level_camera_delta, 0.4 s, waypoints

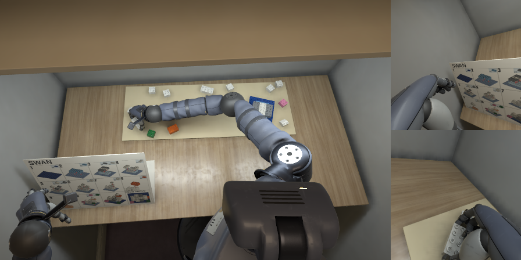R -262 1068 463, -19 97 -16, -65 0 76, 41, tips 15 9 125, 15 86 126, 6 44 74, -10 40 66, -21 39 60. L -402 758 59, 0 100 0, 74 0 -68, 96, tips 15 12 123, 21 -106 124, 4 -106 125, -13 -107 122, -28 -104 102. Camera 1098, 2 93 37, 100 -2 0

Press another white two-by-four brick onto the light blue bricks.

R503472501499498500482t502526497i502474497m500500497r500500497l500500497 L500500500
